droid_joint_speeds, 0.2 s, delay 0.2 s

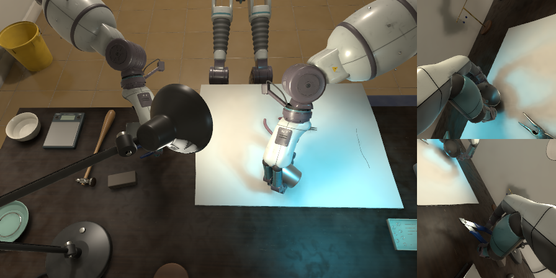R joints 142 71 -122 125 -149 38 -134, 732 -290 61, 40 -15 -91, 79 57 25, 26, tips 23 25 153, 22 88 155, 9 56 79. L joints 144 34 -121 108 53 -53 55, 807 78 50, 16 28 -95, -86 51 0, 55, tips 22 -19 153, 30 -94 154, 6 -93 154. Torso joints 277. Camera 1100 -86 741, -50 -5 -87, -3 100 -5

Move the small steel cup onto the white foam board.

[0.06, 0.03, 0.00, 0.01, 0.07, 0.00, -0.06, 0.91, 0.000, 0.000, 0.000, 0.000, 0.000, 0.000, 0.000, 0.000, 0.000, 0.13, -0.20, -0.14, 0.06, -0.16, -0.24, 0.14, 0.67, 0.000, 0.000, 0.000, 0.000, 0.000, 0.000, 0.000, 0.000, 0.000, -0.022]
